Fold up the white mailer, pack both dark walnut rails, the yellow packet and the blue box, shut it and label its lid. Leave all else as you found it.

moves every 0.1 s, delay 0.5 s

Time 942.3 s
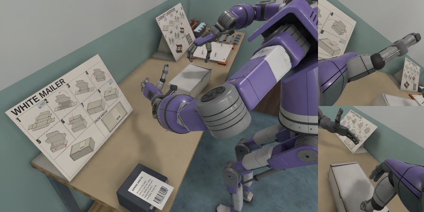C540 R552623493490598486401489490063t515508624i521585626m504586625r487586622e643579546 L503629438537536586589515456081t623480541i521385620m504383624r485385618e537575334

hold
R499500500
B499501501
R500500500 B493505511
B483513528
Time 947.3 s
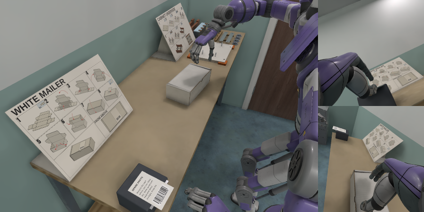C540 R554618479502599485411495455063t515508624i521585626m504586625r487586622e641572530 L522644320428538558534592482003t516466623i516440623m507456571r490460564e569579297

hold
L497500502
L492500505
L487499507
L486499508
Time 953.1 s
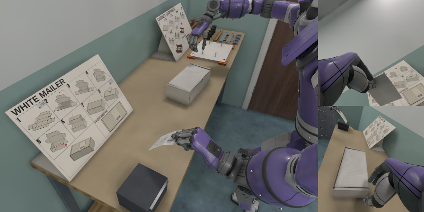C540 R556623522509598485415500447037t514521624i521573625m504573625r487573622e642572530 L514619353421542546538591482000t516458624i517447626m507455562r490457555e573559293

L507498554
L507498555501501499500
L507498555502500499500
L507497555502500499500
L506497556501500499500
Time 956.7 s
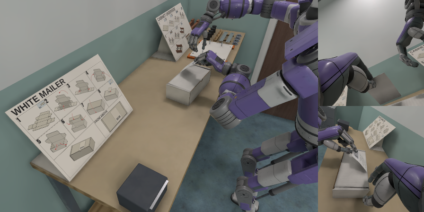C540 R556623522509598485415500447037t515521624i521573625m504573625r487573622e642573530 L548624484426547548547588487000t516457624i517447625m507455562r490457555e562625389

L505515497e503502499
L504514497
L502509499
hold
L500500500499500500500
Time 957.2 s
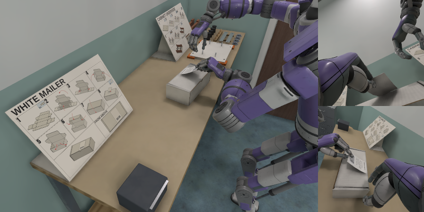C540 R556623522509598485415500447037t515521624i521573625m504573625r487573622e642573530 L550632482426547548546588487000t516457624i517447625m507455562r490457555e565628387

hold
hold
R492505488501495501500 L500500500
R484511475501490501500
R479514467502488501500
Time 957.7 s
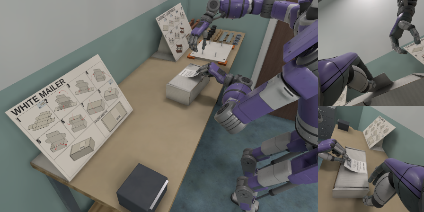C540 R556623522509598485415500447037t515521624i521573625m504573625r487573622e642573530 L552637481426547548546588487000t516457624i517447625m507455562r490457555e566629387

R479514468502488501500
R482514469501489501500
R483515469501489501500e476506494
R484515470501490501500
R486515470501491501500
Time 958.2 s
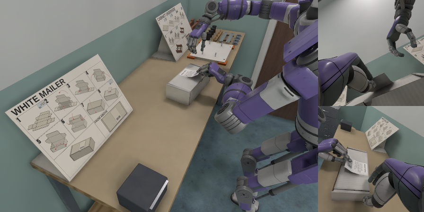C540 R553625518509599486419500441037t515521624i521573625m504573625r487573622e639574530 L552637481426547548546587486000t516457624i517447625m507455562r490457555e566629387

R488516471501492501500
R489515473500492501500
R493513483500495501500
R497512493
R500511500
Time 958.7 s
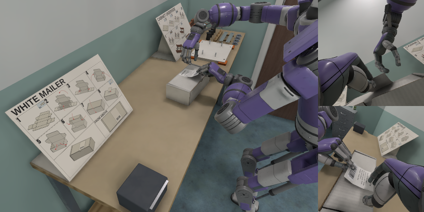C540 R544632502510599491432500426037t515521624i521573625m504573625r487573622e626578527 L552637481426547548546587486000t516457624i517447625m507455562r490457555e566628387

R500511500
Rr500501500 Lt502489496i501508497
R501508501m499501501
Rt499501501i500501500
Rm499502502
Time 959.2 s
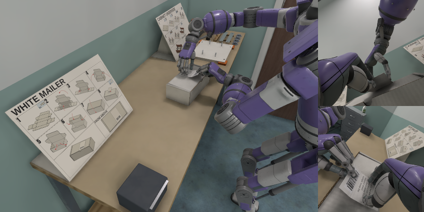C540 R539639491510599493440500420037t515521624i521573625m504573625r487573622e619583523 L552637481426547548547587486000t516457624i517447625m507455562r490457555e566628387

Rr500502500
hold
Rt498501500m499503502 Lt499500500i500498500
Lt499500500
Rm499504502r500499500 Lt500499500i500498500
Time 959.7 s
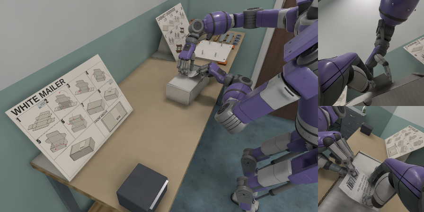C540 R539640491509599493440499420037t516520624i521572625m504572624r488572621e619583523 L552637481426547548546587486000t516457624i516447625m507455562r490457555e566628387

Lt500499499i499498500
Li499498500
Li500498500
Rm500505503 Li500498500
Rt497501499 Li500498500
Rm500506503 Li500498500
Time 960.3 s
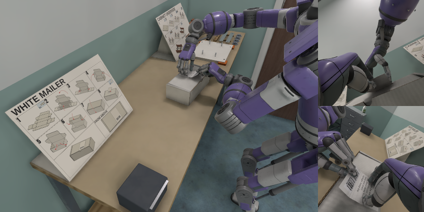C540 R539640491509599493440500420037t516520625i521573625m504572625r488574622e619583523 L552637481426547548546587486000t515459624i516445625m507455562r490457555e566628387

Li499498500
Rt500501500m499507503 Li499498500
Rt502500500 Lt500499500i499498500
Rm499508503 Li500497500
Rt502499500i500499500
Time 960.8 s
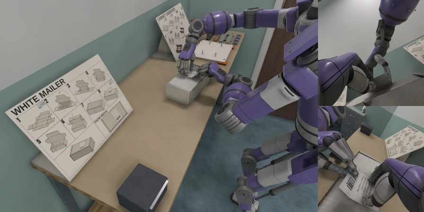C540 R539640491509599493440499420037t516520625i521573625m504572625r488573622e619583523 L552637481426547548546587486000t515459624i516443625m507455562r490457555e566628387

Rt502499501m499509503 Li499497500
Li499496500
Rt502498501 L498501501i499496500
Rm499509503 Li499495501
hold
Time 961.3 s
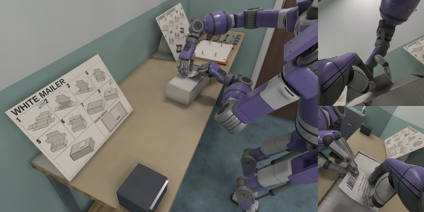C540 R539640491508599492440498420036t514522624i521573625m504571625r488573622e619584523 L552637481426547548546588486000t515458623i516439625m507455562r490457555e566628387

Rm498510503
Rt502497500m498510504
L507500496
Rm499511504 L520499488
R501508501 L519497477499500498500
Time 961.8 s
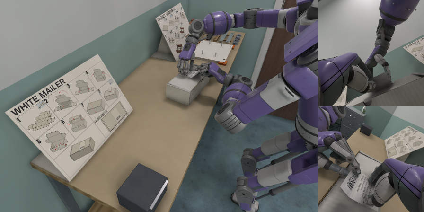C540 R539640491508599492440499420035t514522624i521572625m504572625r488573622e619584523 L552637481426547548546588486000t515458624i515434625m507455562r490457555e566628387

L502494467498500496500i501497500e489502473
Rt499501500m499511504 L486492460497500494500e479497464
L480491458496500494500e478493460
Rm499512504 L479489460495499493500i501497500e481491460
L476488462495499493500i501498500e481487461
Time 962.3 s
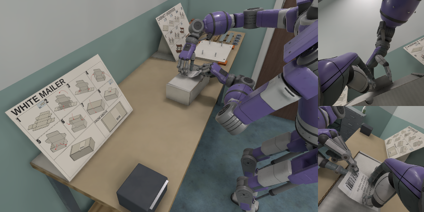C540 R539640491508599492440499420037t516520624i521572625m504572625r488573622e619584523 L554637480426547548546587486000t515458624i514431626m507455562r490457555e568630386

L473487464495500492500i501498500e480484461
L472487465495500492500i502500499e481481461
L471487465495499492500e482478461
Rm499513503 L471486465495499492500e484475461
L469487466495500492500i502501500e485471460
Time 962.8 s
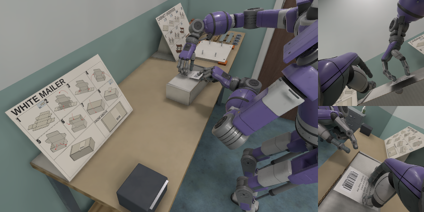C540 R539640491508599492440498420037t515520624i521572625m504572625r488573622e619584523 L553634461430555545553583482001t515457623i515429626m507455562r490457555e560628368

L466486467494500492500e485466459
L472489476496500494500
L485494488498500497500i501501500
Li501501500
hold
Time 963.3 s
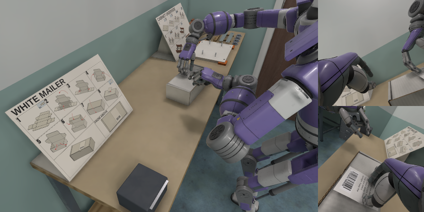C540 R539640491508599492440498420037t515520624i521572625m504572625r488573622e619584523 L538627441440570539566571475001t515457623i518427625m507455562r490457555e550618348

Li501500500
Rm499513504
L498501500
L498502500
Rm500513504
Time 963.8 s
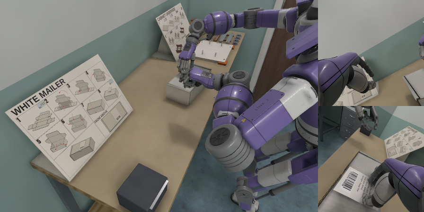C540 R539640491508599492440498420037t515520624i521572625m504573625r488573622e619584523 L528623430446577535571564471000t515457623i520428625m507455562r490457555e546607335

hold
hold
R501501500
R502495499e499493502
R507495494m499511503 L499500501
R514497490m499504501
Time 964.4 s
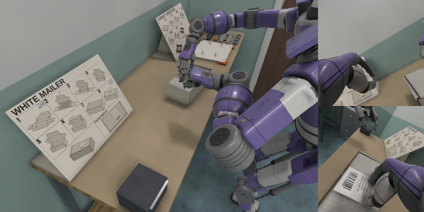C540 R539640491508599492440498420037t515520624i521572625m504573625r488573622e619584523 L528623430446576535571564471000t515457623i521429625m507455562r490457555e546607335

R518499489m500492498
R517501490m501488497
R511504493m501490497
R505507497m500495498
R500509500
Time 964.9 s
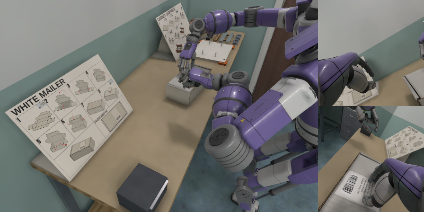C540 R540639490509599493440500420043t515520624i521572625m504585629r488573622e620582524 L528623431446577535571564471000t515457623i521429625m507455562r490457555e546607335

R500509501
R500507501
hold
R501499502m500501502r500501500
R502493501
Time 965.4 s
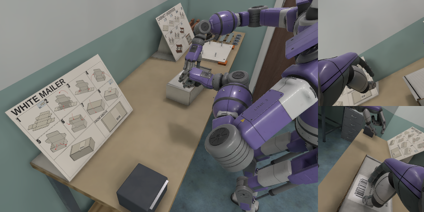C540 R547640486510599493440500420038t515520624i521572625m504574625r488573622e625582526 L528623431446576535571564471000t515457623i521429625m507455562r490457555e546607335

R507492496m500501502
R513496491m499500500
R517499489m500500499
R517501490
R511504493
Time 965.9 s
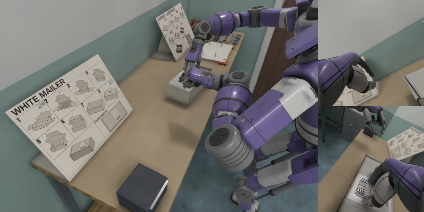C540 R547640486509599493440500420038t515520624i521572625m504573625r488573621e625583526 L528623431446577535571564471000t515457623i521429625m507455562r490457555e546607335

R504508497e502499500
R500509500
R499508500
R500506500
hold
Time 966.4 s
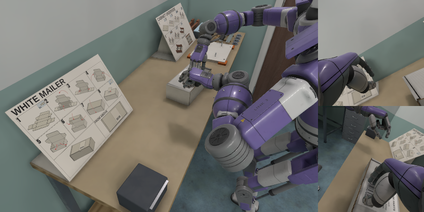C540 R554639482510599493440500420038t515520624i521572625m504573625r488574621e630581527 L528623431446576535571564471000t515457623i521429625m507455562r490457555e546607335

R501505501
Rm499502502
hold
hold
R501497501m499502503
R501489501m499503503
